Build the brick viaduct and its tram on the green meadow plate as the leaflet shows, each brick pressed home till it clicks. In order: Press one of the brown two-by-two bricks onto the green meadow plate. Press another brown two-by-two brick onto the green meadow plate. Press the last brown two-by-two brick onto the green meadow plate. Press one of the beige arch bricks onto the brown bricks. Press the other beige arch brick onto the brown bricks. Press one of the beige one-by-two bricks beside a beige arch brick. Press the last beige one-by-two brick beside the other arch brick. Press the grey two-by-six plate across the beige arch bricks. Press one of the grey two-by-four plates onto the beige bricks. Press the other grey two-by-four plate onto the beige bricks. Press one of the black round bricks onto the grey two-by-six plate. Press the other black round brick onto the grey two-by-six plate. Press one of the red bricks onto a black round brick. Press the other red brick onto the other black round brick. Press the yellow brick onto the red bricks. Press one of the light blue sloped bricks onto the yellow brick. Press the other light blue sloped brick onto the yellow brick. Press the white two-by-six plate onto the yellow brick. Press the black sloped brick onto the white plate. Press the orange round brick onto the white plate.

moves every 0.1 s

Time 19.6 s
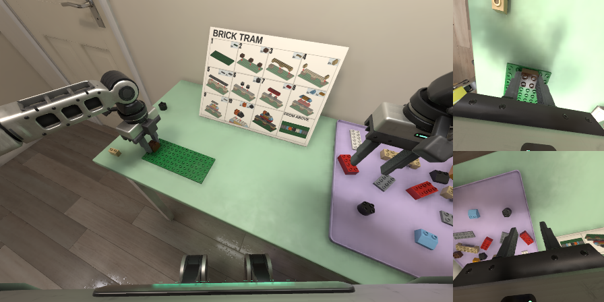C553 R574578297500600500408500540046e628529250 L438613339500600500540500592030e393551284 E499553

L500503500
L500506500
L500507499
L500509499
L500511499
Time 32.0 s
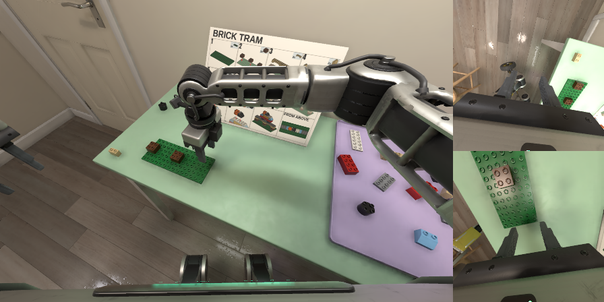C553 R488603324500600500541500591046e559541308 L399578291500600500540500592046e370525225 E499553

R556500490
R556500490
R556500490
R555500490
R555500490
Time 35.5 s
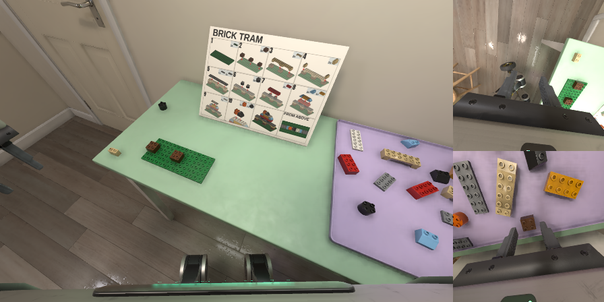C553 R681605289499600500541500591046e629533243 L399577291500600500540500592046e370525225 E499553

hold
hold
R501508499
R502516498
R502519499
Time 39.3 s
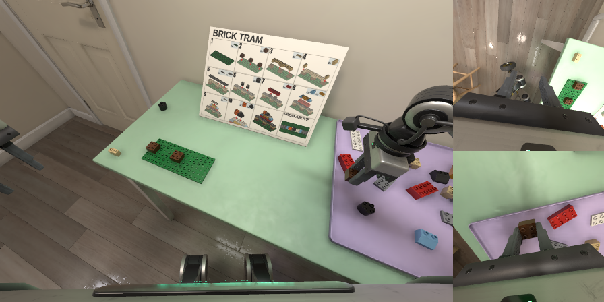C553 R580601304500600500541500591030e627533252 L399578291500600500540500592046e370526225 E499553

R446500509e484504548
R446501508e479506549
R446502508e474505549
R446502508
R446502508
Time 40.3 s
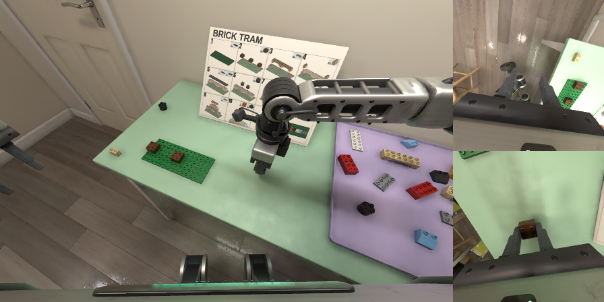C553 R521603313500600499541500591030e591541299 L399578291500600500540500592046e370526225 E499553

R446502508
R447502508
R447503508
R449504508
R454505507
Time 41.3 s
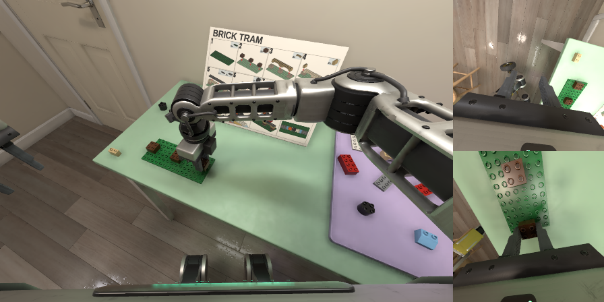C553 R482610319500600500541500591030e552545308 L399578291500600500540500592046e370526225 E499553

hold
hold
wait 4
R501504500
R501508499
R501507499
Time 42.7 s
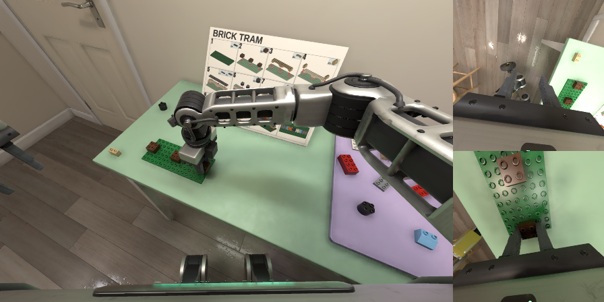C553 R482614319500600500541500591030e553547307 L399578291500600500540500592046e370526225 E499553

R500509500
R500510500
R500509500
R500508500
R500505500 L500501501
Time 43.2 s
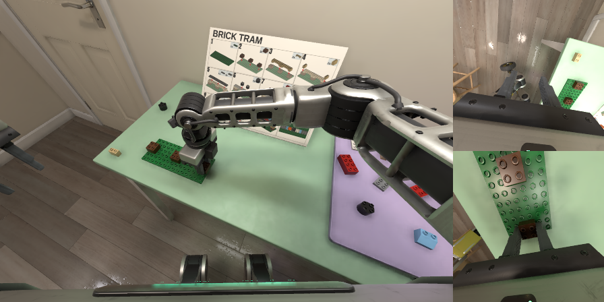C553 R482614319500600500541500591030e552548307 L399578291500600500540500592046e370526226 E499553

R500501500
R500500500
hold
hold
R500500500500500500516
hold
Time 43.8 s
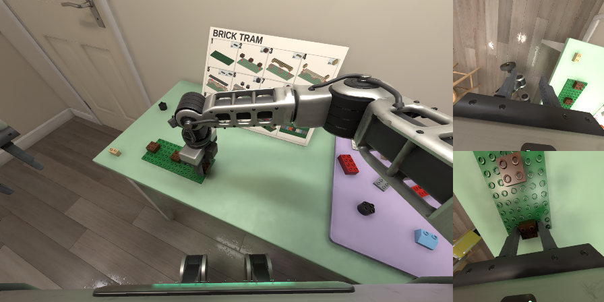C553 R482614319500600500541500591047e553548307 L399578291500600500540500592046e370526225 E499553

hold
hold
R501492500
R502477500
R513472498500501500500
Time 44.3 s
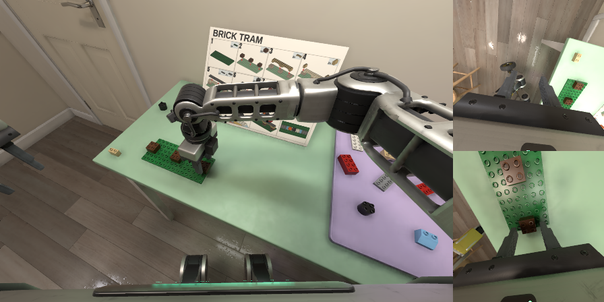C553 R483608319500600500541500591046e554545308 L399578291500600500540500592046e370526225 E499553

R533479495500503500500
R547488493500504500500
R552494492500504500500
R553498492500504499500
R554500492499504499500
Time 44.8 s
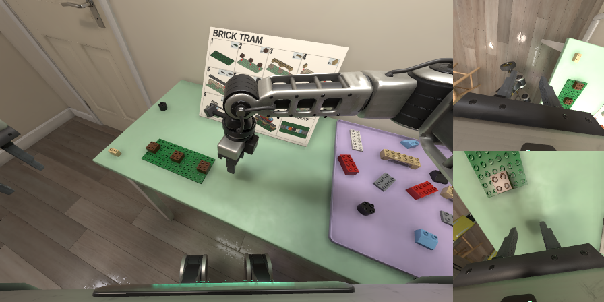C553 R509603315500600501547499588046e578541305 L399578291500600500540500592046e370526225 E499553

R554500491499504500500
R553500491499504500500
R553499492500504499500
R553499492500504499500
R553500492499504500500
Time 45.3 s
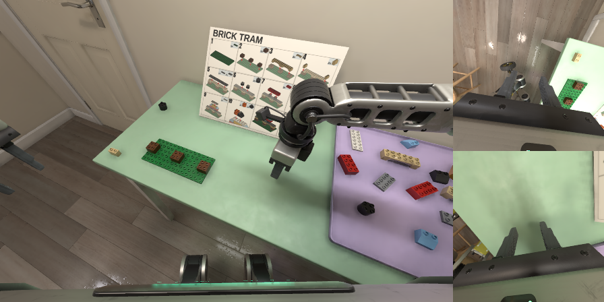C553 R538602310500600500554500584046e604539290 L399578291500600500540500592046e370526225 E499553

R553500492499504500500
R553500492500504499500
R553500491500503499500
R553500492500503500500
R553500492500504500500
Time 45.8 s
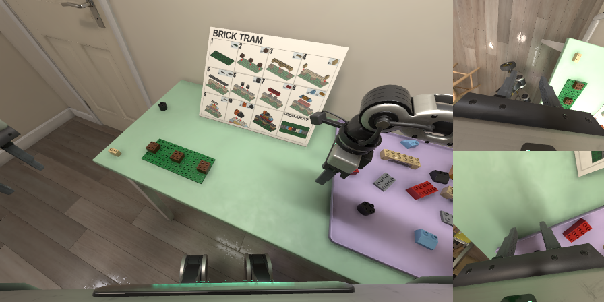C553 R567602306499600501559500580046e623536265 L399578291500600500540500592046e370526225 E499553

R553501492499504499500
R553501492499504499500
R553501492500504500500
R553501492500504500500
R553502492500504500500
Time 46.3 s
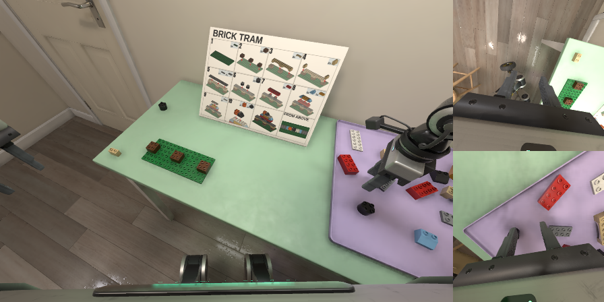C553 R596603301499600500565500576046e629532241 L399578291500600500540500592046e370526225 E499553

R553502492500504499500
R553502491500504499500e501497474
R553502492500504500500e500499478
R553502492500504500500e500499483
R553502492500504500500e500498488
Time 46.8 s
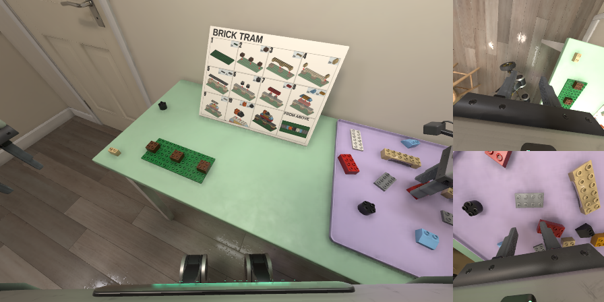C553 R625604297499600500571500571046e629529228 L399577291500600500540500592046e370526225 E499553

R552503492500504500500e500500493
R553503492500504499500
R552502492500504499500
R550502492500504499500
R543502494500503499500
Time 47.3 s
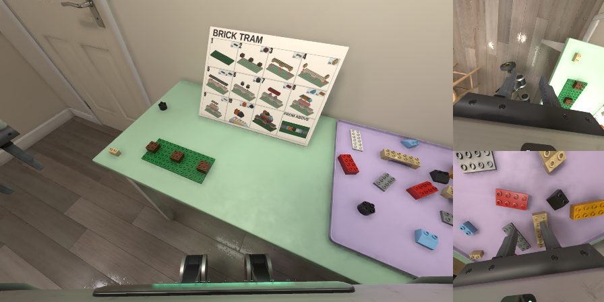C553 R653605292500600500576500565046e629529227 L399578291500600500540500592046e370526225 E499553

R534501495500503500500
R521501497
R509501499
R502500500
hold
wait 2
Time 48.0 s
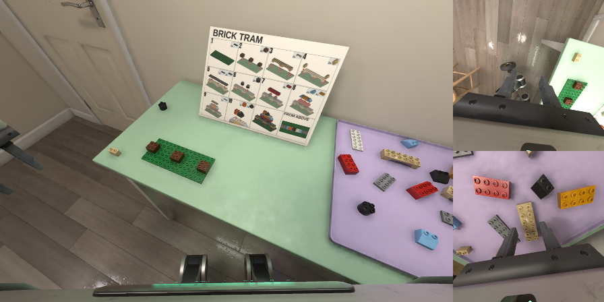C553 R661605291500600500577500563046e629530229 L399578291500600500540500592046e370526225 E499553

R501508499
R501516499
R501518499
R500516500
R500512500
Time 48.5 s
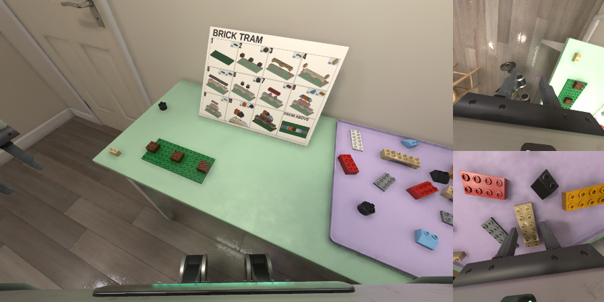C553 R661612291500600500577500563046e629530232 L399578291500600500540500592046e370526225 E499553

R500507500
R500503500
hold
hold
R500500500500500500460
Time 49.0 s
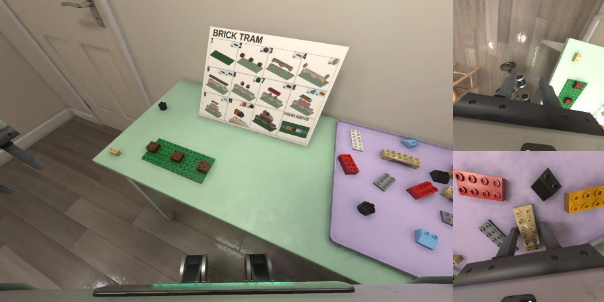C553 R661614291500600500577500563046e629531233 L399578291500600500540500592046e370526225 E499553

R500500500500500500460
R500500500500500500465
hold
R499491500
R499476500
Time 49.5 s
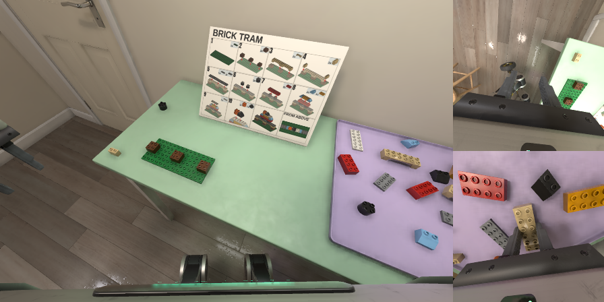C553 R661612291500600500577500563030e629530232 L399578291500600500540500592046e370526225 E499553

R488470502500499500500
R468475506500497500500e500498484
R454484508500497500500e500501487
R448492509500497500500
R446497509499496500500
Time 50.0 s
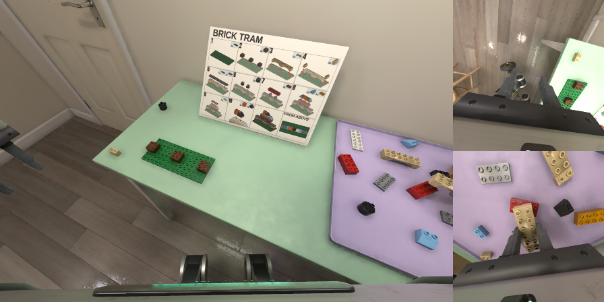C553 R640602294501600500574499567030e629529225 L399578291500600500540500592046e370526225 E499553

R446498509499496500500
R446498509500496501500
R445498509500496501500
R446498509500496501500
R446498510500496501500
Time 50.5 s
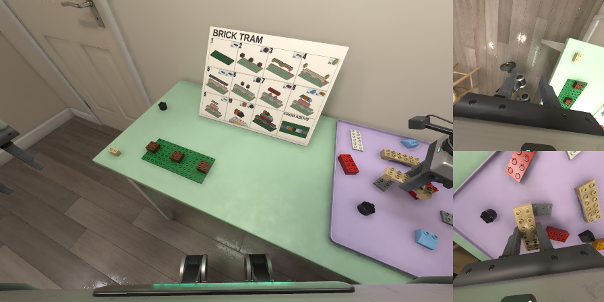C553 R611600299500600500569500573030e629529230 L399578291500600500540500592046e370526225 E499553

R446498510500496500500
R446498509500497500500
R446498509500497500500
R446498509500496501500e495505540
R446499509500496501500e491503544
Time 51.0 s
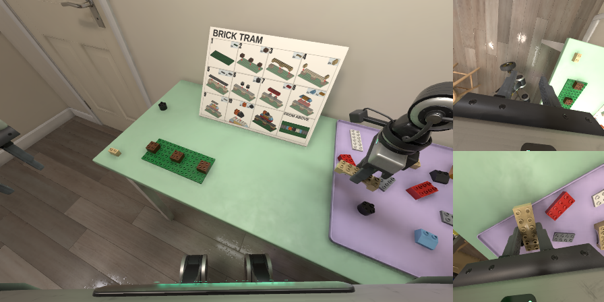C553 R581600305500600500563500577030e628533248 L399578291500600500540500592046e370526225 E499553

R446499510500496500500
R446499510500496500500
R446499509500496501500
R446499509500496501500
R446500509500496500500
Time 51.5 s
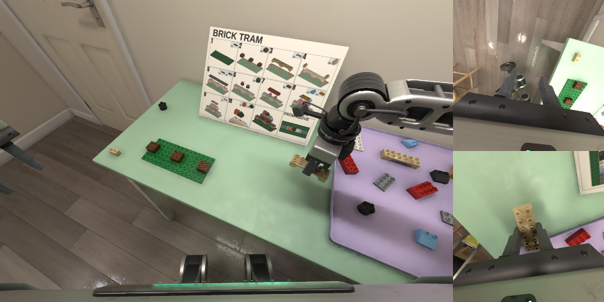C553 R552599310500600500557500582030e617535275 L399578291500600500540500592046e370526225 E499553

R446500509500497500500e464503545
R446500510501497501500
R446500510501496501500
R446500509500496500500
R446501509500496500500
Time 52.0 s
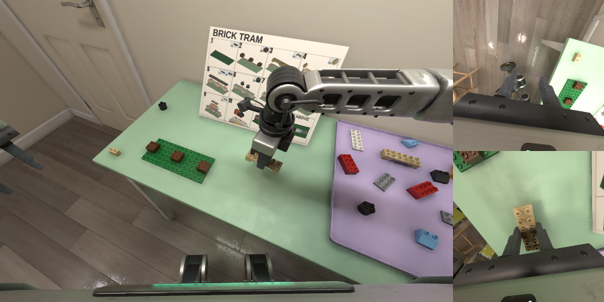C553 R522599315501600499552500585030e595538297 L399578291500600500540500592046e370526225 E499553

R446501509500496501500
R446501509501496501500
R446501510501496500500
R446501510501496500500
R446500510500496501500
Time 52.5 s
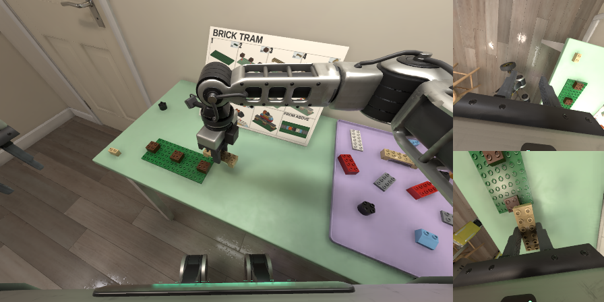C553 R492600320501600500545500589030e566540308 L399578291500600500540500592046e370526225 E499553

R448501509500496501500
R451503509501497501500
R460507507501497500500
R474511505
R487512504
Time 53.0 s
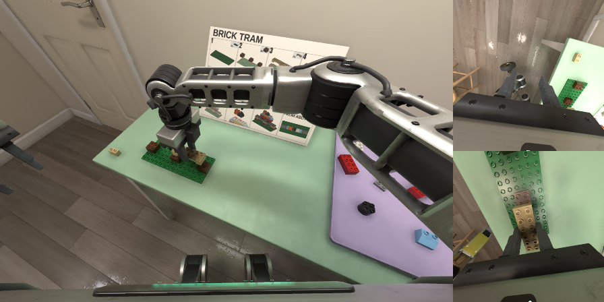C553 R472603324501600500541500591030e542541307 L399578291500600500540500592046e370526225 E499553

R496509502500499501500
R500504501
hold
hold
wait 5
R500505500
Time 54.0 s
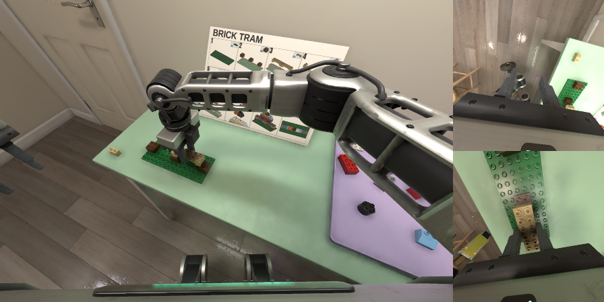C553 R471605324500600500540500592030e541543307 L399578291500600500540500592046e370526225 E499553

R501508500
R501507500
R500504500
R500503500
R500504500
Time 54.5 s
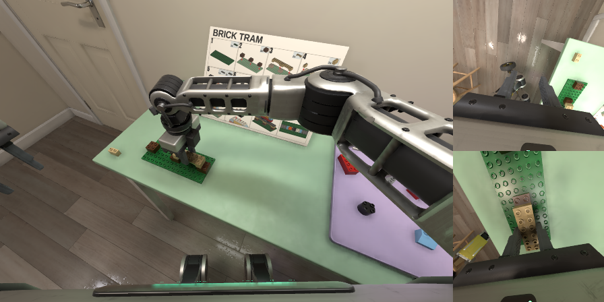C553 R471608324500600500540500592030e541544307 L399578291500600500540500592046e370526225 E499553

R500505500
R500507500
R500510500500500500500
R500510500
R500509500
hold
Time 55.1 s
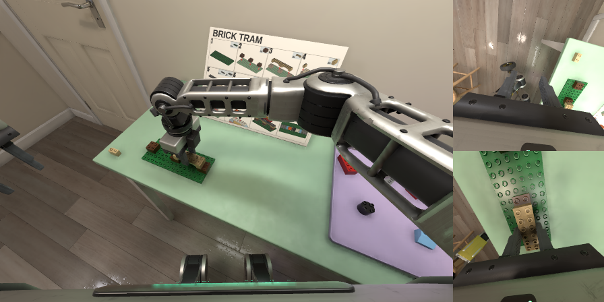C553 R471609324500600500540500592030e540545307 L399578291500600500540500592046e370526226 E499553

R500505500
R500502500
R500501500
hold
hold
R500501500500500500516
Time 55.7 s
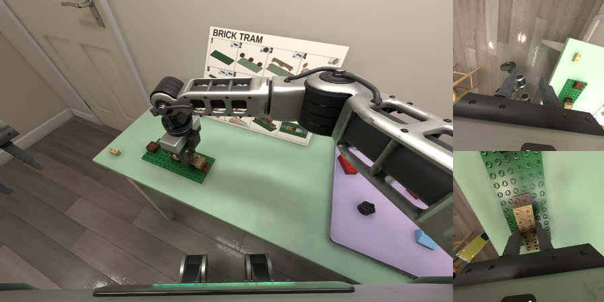C553 R471609324500600500540500592030e541545306 L399578291500600500540500592046e370526225 E499553

hold
hold
hold
R502491500
R505477499
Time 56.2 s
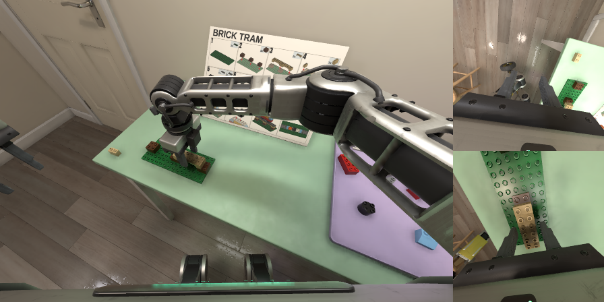C553 R472606324500600500540500592046e541544307 L399578291500600500540500592046e370526225 E499553

R518473497
R537481493500501499500
R551491491
R555496489500501500500
R556499489499502500500
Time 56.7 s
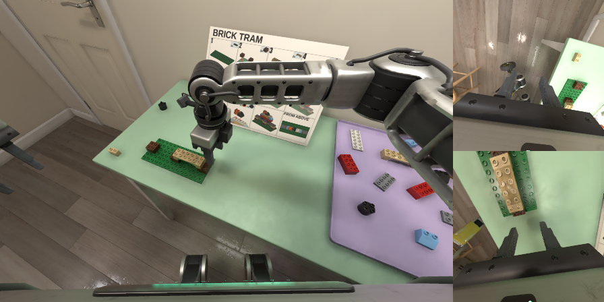C553 R495599319500600501542499591046e563539308 L399578291500600500540500592046e370526225 E499553

R556500489
R556500489
R556500489500501500500
R555501489e551494476
R555502489499501499500
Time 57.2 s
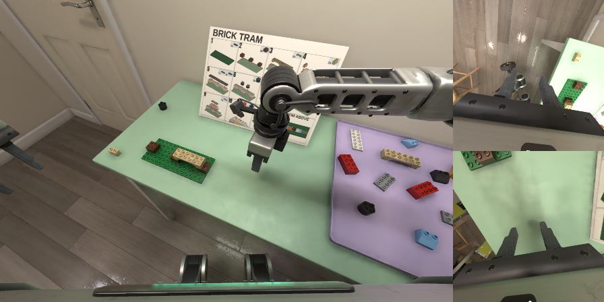C553 R525599313499600501544500590046e592538299 L399578291500600500540500592046e370526225 E499553

R556501490499501499500
R556502490
R555502489500501500500
R555503489499502500500
R555503489
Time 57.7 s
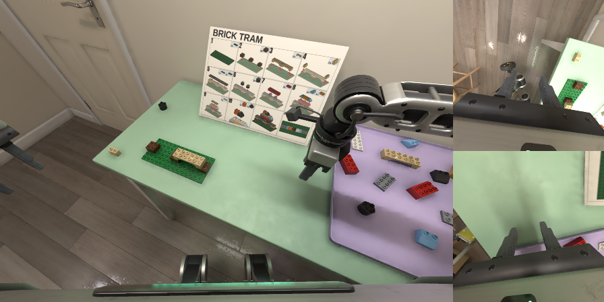C553 R555600308499600500546500589046e617536276 L399578291500600500540500592046e370526225 E499553

R555503489500501499500
R555503490500501499500
R555503490
R555503490500501500500
R555504489500502500500
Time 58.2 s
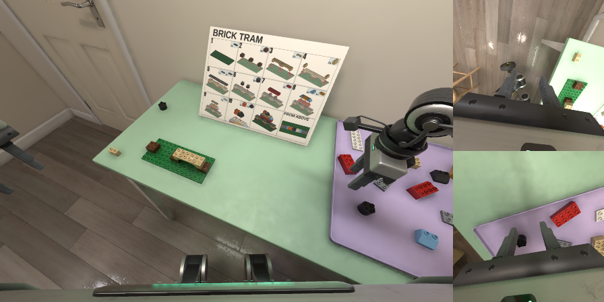C553 R585601302499600500548500588046e628533248 L399578291500600500540500592046e370526225 E499553

R551504490
R545503492500501499500
R532502494
R515501497
hold
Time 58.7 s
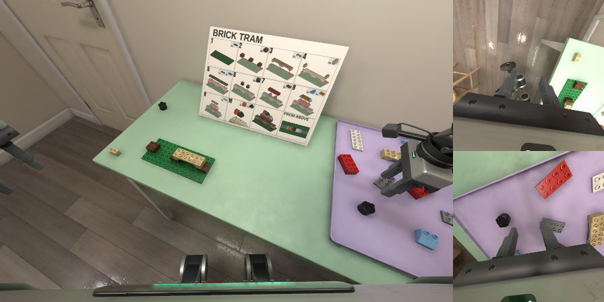C553 R602603299500600501549500587046e629530234 L399578291500600500540500592046e370526225 E499553

hold
hold
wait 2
R499500501
hold
hold
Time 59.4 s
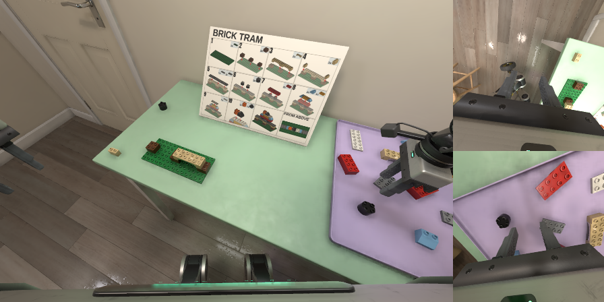C553 R602603299500600500549500587046e629530234 L399578291500600500540500592046e370526225 E499553

hold
B498500504
B491500515
B481499530
L499499498 B472499545
R500499500 L499499498 B464498557
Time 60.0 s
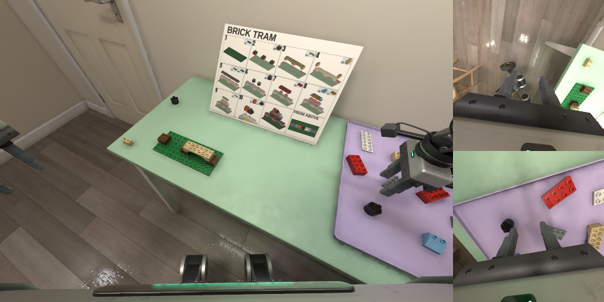C553 R602603299500600500549500587046e629530234 L399578291500600500540500592046e370526225 E499553

B459498565
R499500500 L500500499 B457497570
L500500499 B457497570
B459497567
B463498559
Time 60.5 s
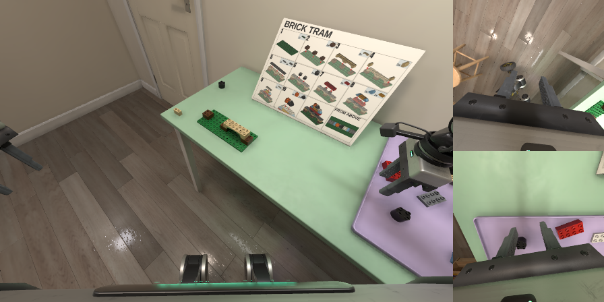C553 R601603299500600500549500587046e630530235 L399578291500600500540500592046e370526225 E499553

B470499549
R501500500 L501500501 B479499535
B488500520
L501500502 B499500507
R501500500 B512500504
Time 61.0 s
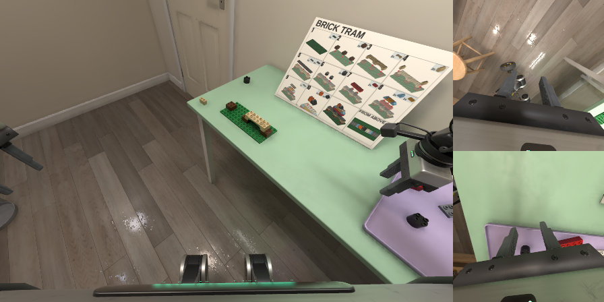C553 R602602299500600501549499587046e629530235 L399578291500600500540500592046e370526225 E499553

B526500508
R500501501 L500501502 B539501515
B549501520
R499501501499500500500 B556501523
L500500500 B560501524
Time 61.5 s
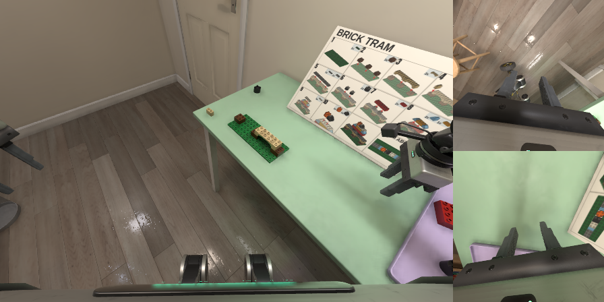C553 R602603299500600500549500587046e629530235 L399578291500600500540500592046e370526225 E499553

B561501524
B558501523
B551501520
B542501516
B530501512
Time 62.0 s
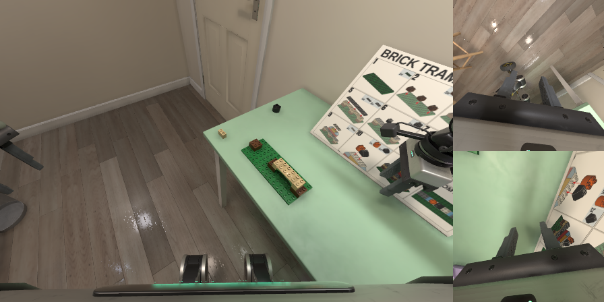C553 R602603299500600500549500587046e629530234 L399578291500600500540500592046e370526225 E499553

B517501507
B505500500
B499500488
B499500473
R501500499 L501500501 B500500459
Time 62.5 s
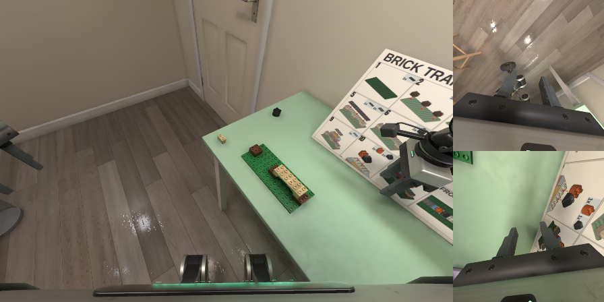C553 R602603299500600500549500587046e629530235 L399578291500600500540500592046e370526225 E499553

B501500447
L501500501 B501500438
B500500431
R500500500 B500500428
R501500499500501500500 B500500428
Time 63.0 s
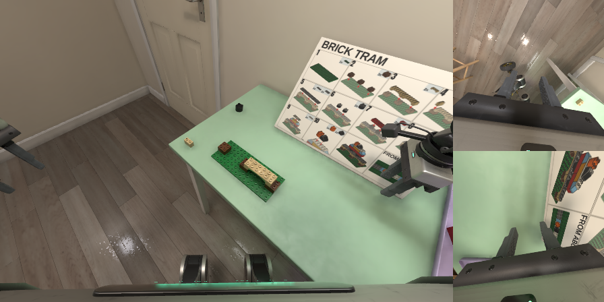C553 R602603298500600500549500587046e629530234 L399578291500600500540500592046e370526226 E499553

B500500431
R500500500500500500500 B500500436
B500500445
R499500501 B500500457
B500500471
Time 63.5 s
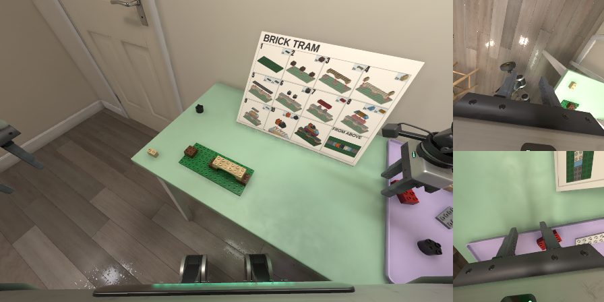C553 R602603298500600500549500587046e629530234 L399578291500600500540500592046e370526226 E499553

B500500485
R499500501 L499500499
hold
hold
hold
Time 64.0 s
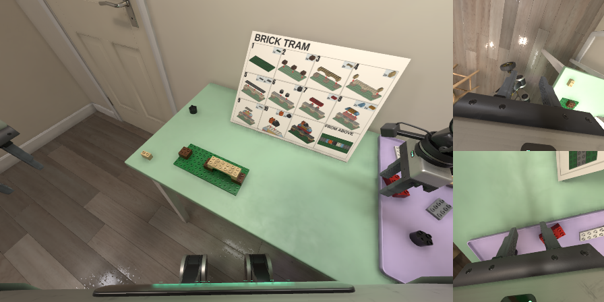C553 R602603299500600500549500587046e629530235 L399578291500600500540500592046e370526225 E499553

R513500502
R528499503
R539499504
R545500505
R548501506
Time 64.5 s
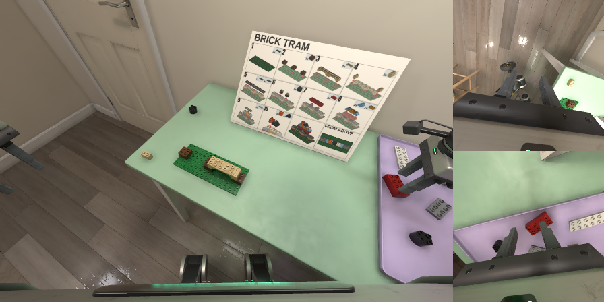C553 R617602301500600500549500587046e629529232 L399578291500600500540500592046e370526225 E499553

R549501506
R548501505
R548502505
R548503506
R547504506
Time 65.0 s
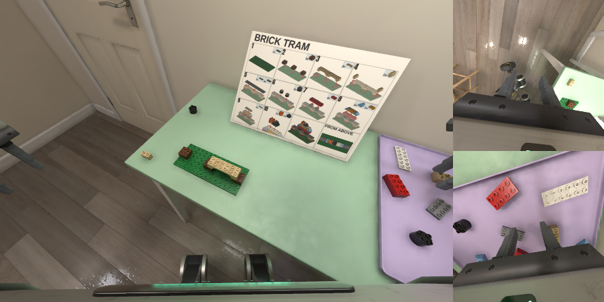C553 R644604304500600500549500587046e629530235 L399578291500600500540500592046e370526225 E499553

R545504505
R542504505
R534503504
R524502503
R513501502
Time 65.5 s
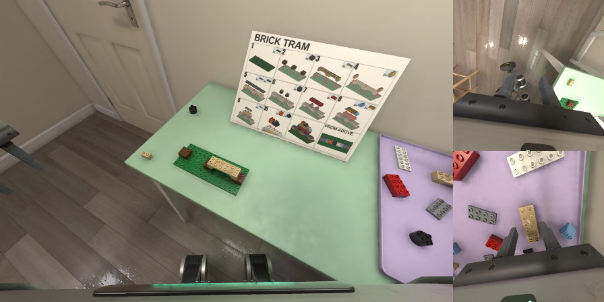C553 R663605306500600500549500587046e629533245 L399578291500600500540500592046e370526225 E499553

hold
hold
hold
hold
hold
R500508498
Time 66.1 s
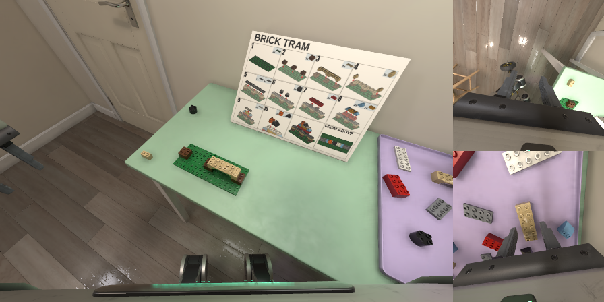C553 R665605306500600500549500587046e629533246 L399578291500600500540500592046e370526225 E499553

R500516497
R500519498
R501516500
R500512500
R500507500
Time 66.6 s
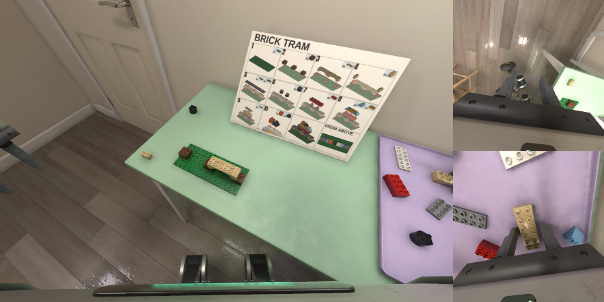C553 R665614305500600500549500587046e628535247 L399578291500600500540500592046e370526225 E499553

R500503500500501500500
hold
hold
hold
R500500500500500500460
R500500500500500500460
